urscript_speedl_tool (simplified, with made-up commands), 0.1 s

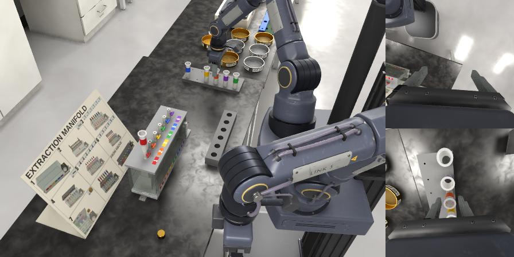R 110 1022 1370, -1 100 0, -35 -1 -94, 42. L 81 683 353, 0 100 0, -8 0 -100, 110. Base. Camera 1115, 0 71 70, 100 0 0

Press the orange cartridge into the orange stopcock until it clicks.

right: speedl(in_tool([0.005, 0.001, 0.006, 0.00, 0.00, 0.00]), a=5)
right: rq_move(251)
left: speedl(in_tool([0.000, 0.000, 0.000, 0.00, 0.00, 0.00]), a=5)
left: rq_move(0)
set_base([0.000, 0.000, 0.00])
